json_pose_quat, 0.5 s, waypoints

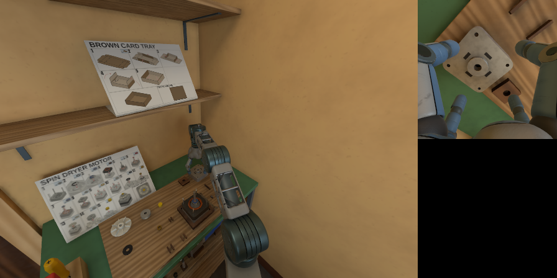R 732 -83 101, -1 0 -100, -41 91 0, 113, tips 0 -66 158, 66 0 158, 0 66 158, -66 0 158. Base. Camera 24 129 731, 80 -33 -50, -38 -93 0
{"arm": {"position": [0.732, -0.083, 0.101], "rotation": [0.004, 0.208, -0.978, -0.001], "gripper": 0.113, "thumb": [0.000, -0.066, 0.158], "index": [0.066, 0.000, 0.158], "middle": [0.000, 0.066, 0.158], "ring": [-0.066, 0.000, 0.158]}, "base": [0.000, 0.000, 0.000]}

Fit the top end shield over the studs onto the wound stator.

{"arm": {"position": [0.748, -0.090, 0.097], "rotation": [-0.001, 0.208, -0.978, 0.003], "gripper": 0.115, "thumb": [0.000, -0.066, 0.157], "index": [0.067, 0.000, 0.158], "middle": [0.000, 0.066, 0.157]}, "base": [0.000, 0.000, 0.001]}
